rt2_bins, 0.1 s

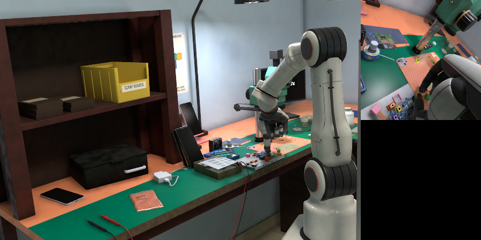R 394 -427 31, -1 -5 -100, 22 -97 5, 6, tips 25 47 156, 26 84 158, 9 63 99, -14 60 88, -31 57 79. Camera -201 1183 560, 52 -83 -22, -86 -51 -8

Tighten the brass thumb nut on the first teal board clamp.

0 128 128 128 128 128 128 250 124 130 128 131 126 128 128 128 128 128 128 128 128 128 128
